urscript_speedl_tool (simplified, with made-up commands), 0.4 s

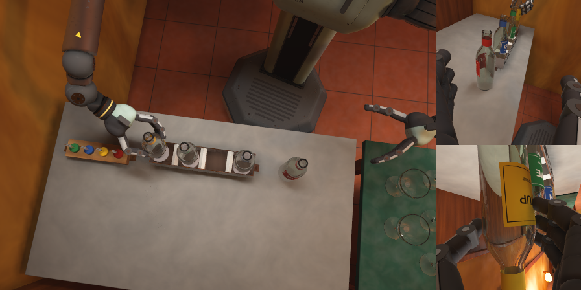R -192 958 203, 66 61 -44, 55 0 83, 57, tips 0 -38 144, 23 34 146, 0 37 146, -23 32 147. L 433 915 217, -97 22 -8, -10 -9 99, 126, tips 0 76 145, 23 -74 147, 0 -74 147, -23 -74 147. Base. Camera 1169, 0 98 20, 100 0 0

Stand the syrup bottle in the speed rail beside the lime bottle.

right: speedl(in_tool([0.032, 0.006, 0.034, -0.09, -0.07, -0.01]), a=5)
right: rq_move(170)
right: set_thumb([0.000, 0.000, 0.000])
right: set_index([0.000, 0.000, 0.000])
right: set_middle([0.000, 0.000, 0.000])
right: set_ring([0.000, 0.000, 0.000])
left: speedl(in_tool([0.000, 0.000, 0.000, 0.00, 0.00, 0.00]), a=5)
left: rq_move(0)
left: set_thumb([0.000, 0.000, 0.000])
left: set_index([0.000, 0.000, 0.000])
left: set_middle([0.000, 0.000, 0.000])
left: set_ring([0.000, 0.000, 0.000])
set_base([0.000, 0.000, 0.000])
